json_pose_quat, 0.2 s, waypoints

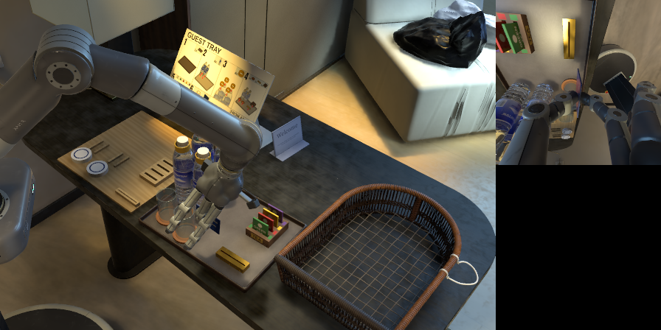R 587 2 922, -26 16 -95, -73 -67 9, 0, tips 0 -12 176, 30 110 169, 0 9 178, -30 109 168. Base. Camera 486 -960 1934, 15 74 -66, 98 -18 2
{"arm": {"position": [0.587, 0.002, 0.922], "rotation": [0.019, -0.901, 0.404, 0.155], "gripper": 0.000, "thumb": [0.000, -0.012, 0.176], "index": [0.030, 0.110, 0.169], "middle": [0.000, 0.009, 0.178], "ring": [-0.030, 0.109, 0.168]}, "base": [0.000, 0.000, 0.000]}

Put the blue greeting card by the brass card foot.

{"arm": {"position": [0.628, -0.025, 0.902], "rotation": [0.022, -0.902, 0.401, 0.157], "thumb": [0.000, -0.008, 0.174], "index": [0.030, 0.115, 0.164], "middle": [0.000, 0.004, 0.176], "ring": [-0.030, 0.109, 0.169]}}
